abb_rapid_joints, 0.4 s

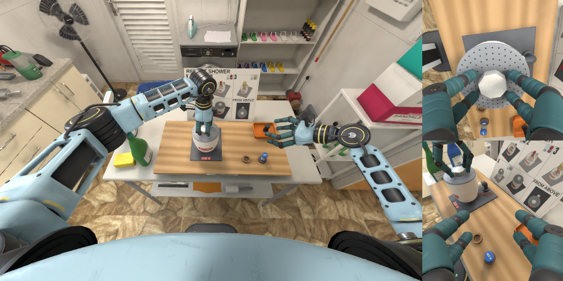R joints -11 51 8 117 -91 58 -134, 473 -241 256, 50 67 -55, 80 -60 0, 64, tips 19 -40 131, 19 40 131, -19 40 131, -19 -40 131. L joints 72 14 -78 73 -109 92 50, 521 31 209, 0 0 -100, 99 -13 0, 42, tips 18 29 131, 19 -29 131, -19 -29 131, -19 29 131. Torso joints 845. Base. Head 1 56. Camera 125 -1 703, 56 1 -83, 2 -100 0
T_ROB_R: MoveAbsJ [-10.9,50.6,8.0,117.3,-90.8,57.7,-134.0], vmax, fine, tool0;
T_ROB_R: g_MoveTo 63.5;
T_ROB_R: Set_thumb [18.6,-40.0,131.3];
T_ROB_R: Set_index [18.6,39.7,131.1];
T_ROB_R: Set_middle [-18.6,39.9,131.1];
T_ROB_R: Set_ring [-18.6,-39.6,131.3];
T_ROB_L: MoveAbsJ [72.3,13.8,-77.7,73.4,-108.8,92.3,50.2], vmax, fine, tool0;
T_ROB_L: g_MoveTo 41.9;
T_ROB_L: Set_thumb [18.4,29.1,130.7];
T_ROB_L: Set_index [18.6,-29.0,130.7];
T_ROB_L: Set_middle [-18.6,-28.8,130.5];
T_ROB_L: Set_ring [-18.6,28.8,130.7];
Set_torso [845.3];
Set_base [0.0,0.0,0.0];
Set_head [0.9,56.0];

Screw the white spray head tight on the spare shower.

T_ROB_R: Set_thumb [18.6,-40.2,131.3];
T_ROB_R: Set_index [18.6,39.9,131.2];
T_ROB_R: Set_middle [-18.6,39.7,131.2];
T_ROB_R: Set_ring [-18.6,-39.3,131.4];
T_ROB_L: MoveAbsJ [69.6,13.2,-73.6,73.5,-112.5,94.8,104.2], vmax, fine, tool0;
T_ROB_L: g_MoveTo 42.2;
T_ROB_L: Set_index [18.6,-29.3,130.7];
T_ROB_L: Set_middle [-18.6,-28.6,130.5];
T_ROB_L: Set_ring [-18.6,28.9,130.6];
Set_base [-0.1,0.2,0.0];
